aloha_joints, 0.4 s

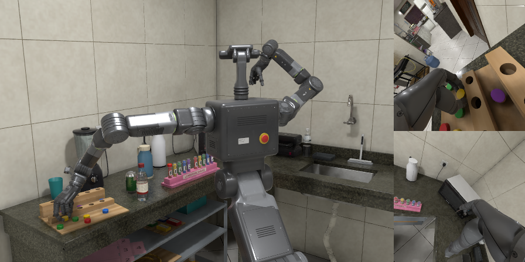R joints 126 63 -72 102 -88 106 -142, 390 -327 540, 0 0 -100, 100 0 0, 96, tips 15 -12 123, 21 106 124, 4 106 125, -13 107 122, -28 104 102. L joints 58 94 -101 78 62 -62 124, 171 755 30, 0 0 -100, 51 -86 0, 19, tips 15 -30 124, 24 -63 125, 7 -63 125, -10 -40 62, -21 -39 56. Torso joints 329. Base. Camera -1383 804 681, 90 -39 -19, -40 -92 -1
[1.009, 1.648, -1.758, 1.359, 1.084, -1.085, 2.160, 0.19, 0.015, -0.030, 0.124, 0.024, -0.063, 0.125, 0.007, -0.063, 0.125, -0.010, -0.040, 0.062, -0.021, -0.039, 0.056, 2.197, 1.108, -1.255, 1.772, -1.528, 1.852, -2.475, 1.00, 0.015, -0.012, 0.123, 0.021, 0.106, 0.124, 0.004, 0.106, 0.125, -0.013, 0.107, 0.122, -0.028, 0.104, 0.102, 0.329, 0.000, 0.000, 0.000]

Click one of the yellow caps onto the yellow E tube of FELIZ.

[1.206, 1.797, -1.703, 1.539, 1.021, -1.293, 2.042, 0.04, 0.017, -0.046, 0.119, 0.022, -0.054, 0.122, 0.006, -0.055, 0.122, -0.010, -0.041, 0.058, -0.021, -0.039, 0.053, 2.194, 1.111, -1.256, 1.776, -1.529, 1.849, -2.474, 1.00, 0.015, -0.012, 0.123, 0.021, 0.106, 0.124, 0.004, 0.106, 0.125, -0.013, 0.107, 0.122, -0.028, 0.104, 0.102, 0.330, 0.000, 0.000, 0.000]
